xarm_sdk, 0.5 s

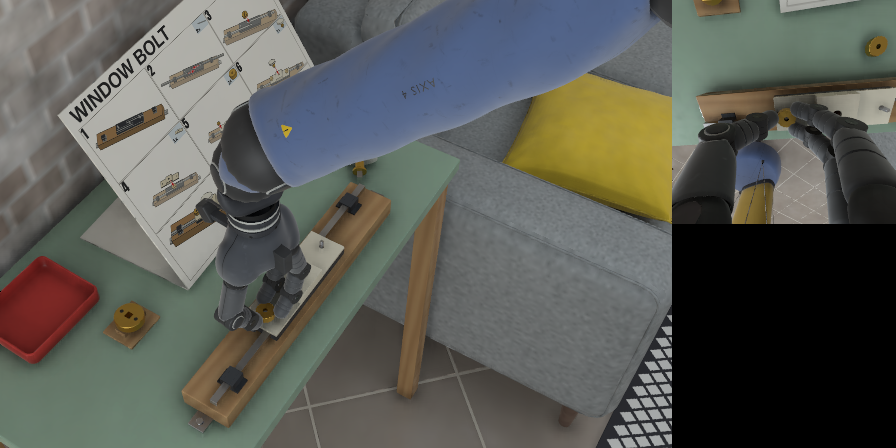R 676 -658 69, 1 0 -100, -48 -88 -1, 14, tips 0 -19 176, 15 18 177, -15 17 178. Base. Camera 466 -67 992, 12 -62 -77, -98 -19 0
arm.set_servo_cartesian([675.6, -657.9, 69.1, -179.6, -0.2, -28.5])
arm.set_gripper_position(76)
arm.move_thumb(0.0, -18.6, 175.9)
arm.move_index(15.2, 17.5, 177.4)
arm.move_middle(-15.2, 17.2, 178.1)
base.move(0.0, 0.0, 0.0)

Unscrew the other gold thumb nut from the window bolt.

arm.set_servo_cartesian([674.0, -657.3, 68.7, -179.8, 0.0, 16.1])
arm.set_gripper_position(110)
arm.move_thumb(0.0, -22.4, 176.1)
arm.move_index(15.2, 21.3, 178.0)
arm.move_middle(-15.2, 20.3, 178.3)
base.move(-0.1, 0.0, 0.0)
